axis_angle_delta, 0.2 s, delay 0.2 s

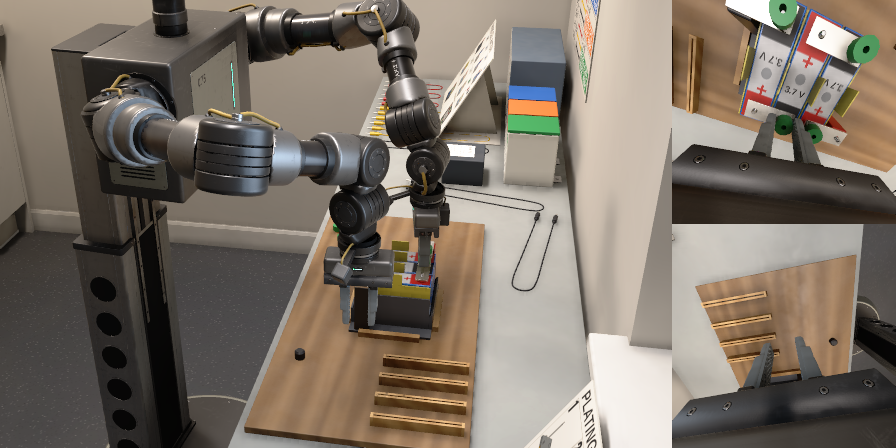R 497 -294 188, 0 0 -100, -99 -16 0, 31. L 551 2 144, 0 0 -100, -23 97 0, 24. Base. Camera 798 -1446 1009, -25 84 -48, 96 28 -1

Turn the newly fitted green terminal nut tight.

right position: 0.0 0.0 0.0
left position: 0.0 0.0 0.1; rotation: -0.01 0.00 -1.00 3.5; gripper: 1.3
base: 0.0 0.0 0.0
